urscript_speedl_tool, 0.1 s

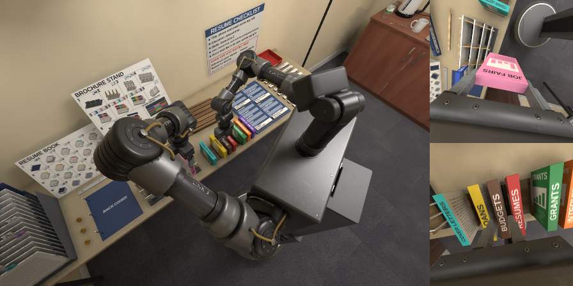R 24 1051 621, 0 100 -1, 80 1 60, 30. L -157 764 362, -6 100 -6, 68 0 -73, 94. Base. Camera 1184, -3 87 49, 100 3 0

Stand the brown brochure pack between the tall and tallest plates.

speedl(in_tool([0.000, -0.003, 0.004, 0.00, 0.00, 0.00]), a=5) # right
rq_move(186) # right
speedl(in_tool([-0.018, -0.043, 0.006, -0.12, -0.02, -1.73]), a=5) # left
rq_move(59) # left
set_base([0.000, 0.000, 0.00])
